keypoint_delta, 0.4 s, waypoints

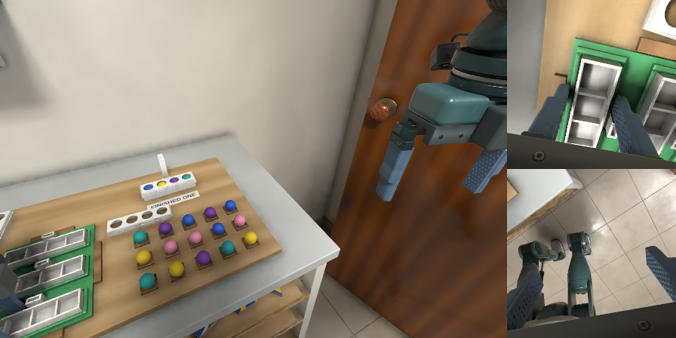R 222 193 235, 0 100 0, 99 0 12, 110. L -371 408 162, -1 100 1, -45 -1 89, 47. Base. Camera 449, 0 58 81, 100 0 0

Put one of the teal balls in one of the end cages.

R500500501 L515475521503500493497500503 B500500500
